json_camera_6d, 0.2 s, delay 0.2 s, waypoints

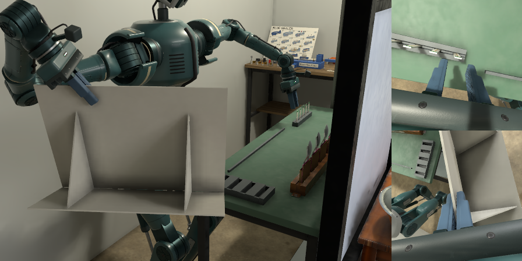R -227 -72 873, 57 69 45, -6 58 -81, 3. L 453 -116 1829, 24 95 19, -55 29 -78, 30. Base. Camera 623, -1 -94 -34
{"right": {"position": [-0.227, -0.072, 0.873], "rotation": [0.822, -0.433, -0.370, -0.063, 0.577, -0.814], "gripper": 0.003}, "left": {"position": [0.453, -0.116, 1.829], "rotation": [0.802, -0.079, -0.592, -0.548, 0.294, -0.783], "gripper": 0.030}, "base": [0.000, 0.000, 0.000]}

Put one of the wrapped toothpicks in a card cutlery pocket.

{"right": {"position": [-0.226, -0.073, 0.872], "rotation": [0.823, -0.430, -0.371, -0.059, 0.585, -0.809], "gripper": 0.000}, "left": {"position": [0.460, -0.097, 1.832], "rotation": [0.802, -0.086, -0.592, -0.547, 0.293, -0.784], "gripper": 0.023}, "base": [0.000, 0.000, -0.001]}
